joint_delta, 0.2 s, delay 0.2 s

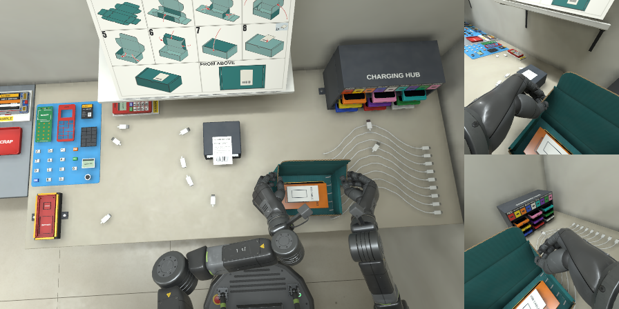R joints 16 21 -15 125 -7 -85 93, 509 -228 983, 62 36 -69, 53 -85 2, 0, tips 18 41 123, 20 58 127, 3 52 125, -12 48 120, -28 50 110. L joints 52 10 -70 104 -5 -101 134, 517 -31 982, 59 -42 -69, -60 -80 -3, 0, tips 17 -43 123, 19 -58 126, 4 -54 125, -12 -49 120, -28 -51 109. Torso joints 336. Base. Camera 373 105 1984, 22 -1 -98, -5 -100 0

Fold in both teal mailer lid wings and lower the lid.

R392519489542441610554500t494519491i500479492m502492496r499499500l500500500 L464523431546416513558500t494480490i500522491m500508497r500500500l500499500 B500500500
